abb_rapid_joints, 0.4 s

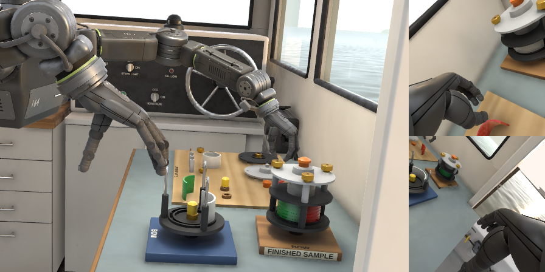R joints 130 100 -112 111 95 -72 -7, 423 -440 269, 0 1 -100, 94 34 0, 81, tips 13 -10 103, 18 89 104, 3 90 105, -11 90 102, -24 88 86. L joints 94 38 -110 73 83 -39 24, 670 206 133, 0 0 -100, -95 30 0, 17, tips 12 -24 104, 20 -54 106, 6 -54 105, -8 -34 56, -18 -32 50. Torso joints 776. Base. Camera 596 -1068 467, -10 97 -23, 99 12 7
T_ROB_R: MoveAbsJ [130.4,99.6,-112.1,111.0,95.2,-72.0,-6.9], vmax, fine, tool0;
T_ROB_R: g_MoveTo 80.6;
T_ROB_R: Set_thumb [12.5,-10.4,103.3];
T_ROB_R: Set_index [17.7,89.0,104.3];
T_ROB_R: Set_middle [3.3,89.6,105.3];
T_ROB_R: Set_ring [-10.5,89.9,102.2];
T_ROB_R: Set_little [-23.7,87.8,85.8];
T_ROB_L: MoveAbsJ [94.0,38.5,-109.6,73.4,83.5,-39.3,24.1], vmax, fine, tool0;
T_ROB_L: g_MoveTo 17.5;
T_ROB_L: Set_thumb [12.3,-24.3,104.4];
T_ROB_L: Set_index [19.8,-54.5,105.5];
T_ROB_L: Set_middle [5.8,-54.3,105.0];
T_ROB_L: Set_ring [-8.1,-33.5,55.6];
T_ROB_L: Set_little [-17.8,-32.4,49.7];
Set_torso [776.1];
Set_base [0.0,0.0,0.0];

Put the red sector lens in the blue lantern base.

T_ROB_R: MoveAbsJ [130.5,99.6,-112.0,111.0,95.2,-72.2,-6.9], vmax, fine, tool0;
T_ROB_L: MoveAbsJ [87.9,37.4,-108.6,62.7,93.3,-34.4,6.9], vmax, fine, tool0;
T_ROB_L: g_MoveTo 17.6;
T_ROB_L: Set_thumb [12.5,-24.4,104.5];
T_ROB_L: Set_index [19.8,-54.3,104.7];
T_ROB_L: Set_middle [5.8,-54.4,105.0];
T_ROB_L: Set_ring [-8.2,-33.5,55.7];
T_ROB_L: Set_little [-17.6,-32.4,49.5];
Set_torso [775.1];
Set_base [0.1,0.0,0.0];
